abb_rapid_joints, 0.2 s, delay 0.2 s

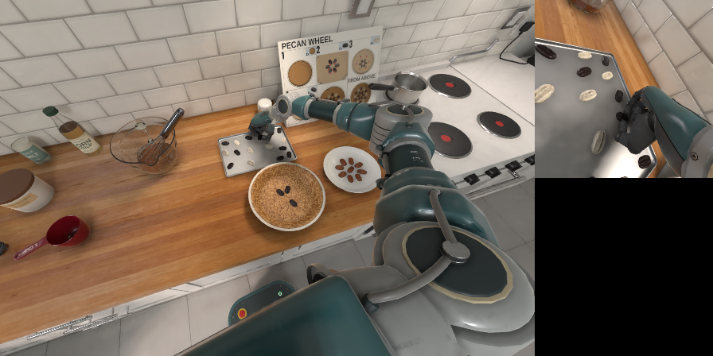R joints 64 48 -85 68 95 -35 -26, 647 -244 -1, 1 0 -100, 80 60 1, 4, tips 17 33 106, 18 60 107, 6 43 70, -10 40 62, -21 39 56. Torso joints 818. Base. Head -24 58. Camera 116 -33 615, 48 -21 -85, -41 -91 0
MoveAbsJ [64.3,47.9,-84.9,67.7,95.1,-35.1,-25.9], vmax, fine, tool0;
g_MoveTo 4.1;
Set_thumb [17.4,32.8,105.5];
Set_index [18.2,60.5,106.8];
Set_middle [6.2,43.4,70.0];
Set_ring [-9.5,40.2,62.0];
Set_little [-20.9,39.0,56.1];
Set_torso [818.4];
Set_base [0.0,0.0,0.0];
Set_head [-24.4,58.2];

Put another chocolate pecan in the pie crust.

MoveAbsJ [65.0,48.7,-85.1,69.0,94.5,-35.8,-24.8], vmax, fine, tool0;
g_MoveTo 0.0;
Set_thumb [17.4,35.2,104.6];
Set_index [18.2,56.7,105.7];
Set_middle [6.2,43.4,65.1];
Set_ring [-9.5,41.1,58.4];
Set_little [-21.1,40.3,52.7];
Set_base [0.0,-0.1,0.0];
